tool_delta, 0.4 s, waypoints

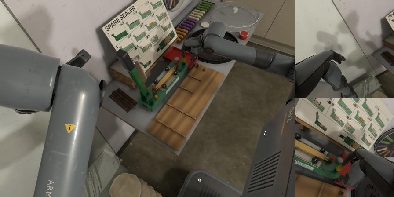R 176 685 724, 0 100 0, -68 0 74, 18, tips 17 25 123, 26 73 126, 6 44 75, -13 40 66. L -245 349 210, 0 100 0, 85 0 -53, 96, tips 17 13 122, 29 -106 123, 6 -107 125, -18 -107 121. Base. Camera 1660, -6 83 56, 100 7 0

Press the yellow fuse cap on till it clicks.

R504519507500500500498t500501500i500496499m500500500r500500500 L499501500500500500500 B500500500
